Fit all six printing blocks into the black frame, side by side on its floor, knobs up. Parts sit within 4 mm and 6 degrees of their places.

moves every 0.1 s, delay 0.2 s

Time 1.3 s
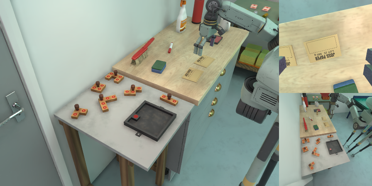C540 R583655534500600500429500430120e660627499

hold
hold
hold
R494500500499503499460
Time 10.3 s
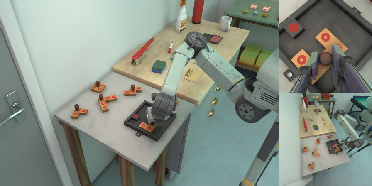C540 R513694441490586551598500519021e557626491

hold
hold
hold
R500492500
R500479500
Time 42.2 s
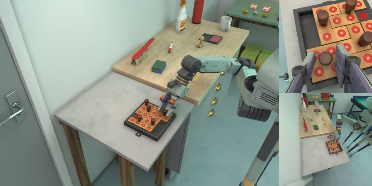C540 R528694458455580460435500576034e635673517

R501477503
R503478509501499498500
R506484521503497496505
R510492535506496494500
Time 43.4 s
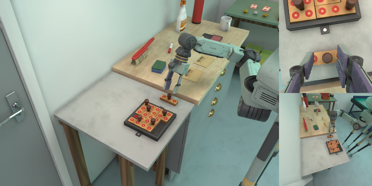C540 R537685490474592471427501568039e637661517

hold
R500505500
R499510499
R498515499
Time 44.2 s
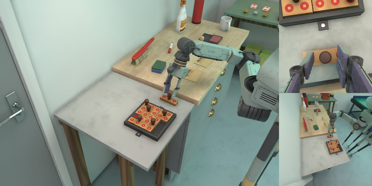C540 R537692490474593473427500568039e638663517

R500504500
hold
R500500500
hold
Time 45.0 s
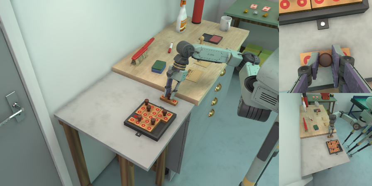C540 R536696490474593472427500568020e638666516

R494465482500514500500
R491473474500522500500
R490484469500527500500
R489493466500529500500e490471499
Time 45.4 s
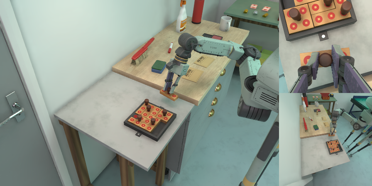C540 R534681484470593478439500579020e636656517

R489498465499529501500e484467496
R488500465499530501500e480460494
R489500465499530500500
R489500465499530500500e462462492
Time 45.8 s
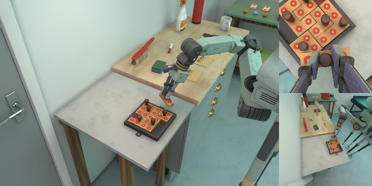C540 R529679469464593492478499598020e631641516

R489500467499529501500e450481496
R489500466500530501500e436492497
R490500467500529500500e430497492
R490501469500527500500e432499487
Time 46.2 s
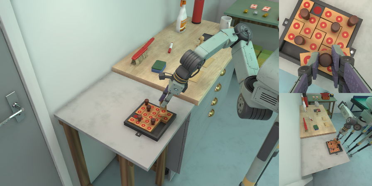C540 R525679454463593509522500597020e614626513

R491503472499524500500e440500484
R493503478499520501500e455498484
R496504485500514500500e468501488
R498503491500508500500e478507493
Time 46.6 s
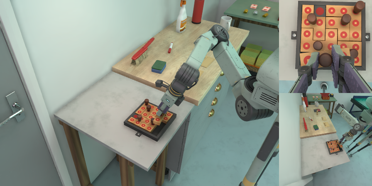C540 R520679441469593522557500582020e586625508

R499502496500504500500e488509498
Re495506500
hold
hold
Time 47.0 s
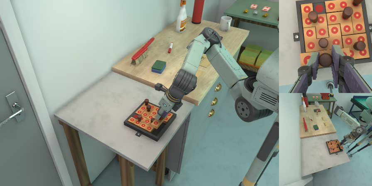C540 R520681438472593525566500575020e575627504

hold
R500504500
R500508499499499500500
R500513499
R500515500
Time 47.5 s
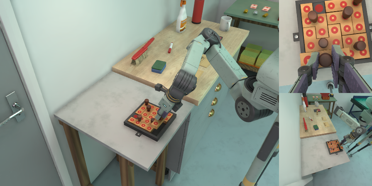C540 R520682438472593525566500575020e575628504

R500515500
R500513500
R500512500
R500511500
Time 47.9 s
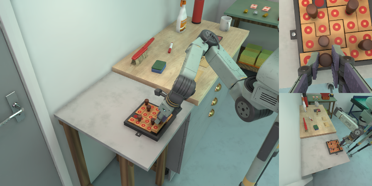C540 R520688438472593524565500576020e574630505

R500510500
R500508500
R500506500
R500504500
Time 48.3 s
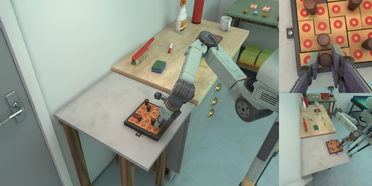C540 R520693438472593524565500576020e574632505

hold
hold
R500501500500500500514
hold
hold
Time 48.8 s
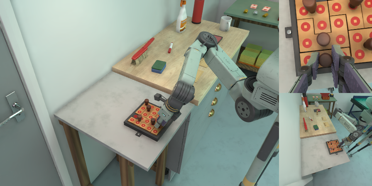C540 R519694438471593524565501576020e573633506

hold
hold
hold
R501492500
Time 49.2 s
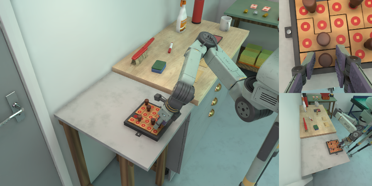C540 R519694438471593524565501576034e573633506

R502480499
R503467497
R505457495
R506454495500500500526e504482493
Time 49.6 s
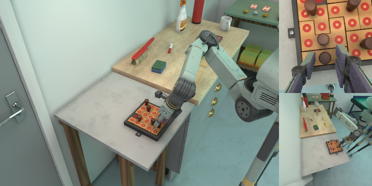C540 R520688437471593524565501576034e574631505

R506459495e502486494
R504470496
R502482497
R501492499
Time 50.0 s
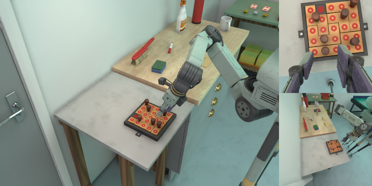C540 R523670435471593524565501576045e576624503

hold
hold
hold
hold
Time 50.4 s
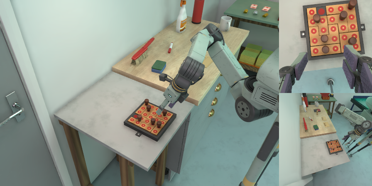C540 R523667435471593524565501576060e576621502

hold
hold
hold
hold
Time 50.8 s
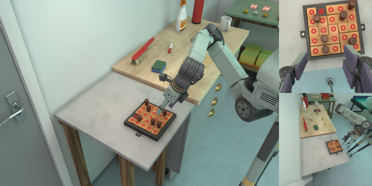C540 R523667435471593524565501576060e576621502

hold
hold
hold
hold
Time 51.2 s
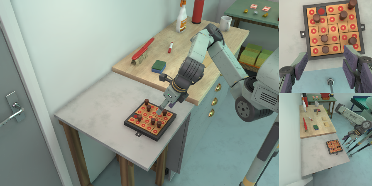C540 R523667435471593524565501576060e576621502

done
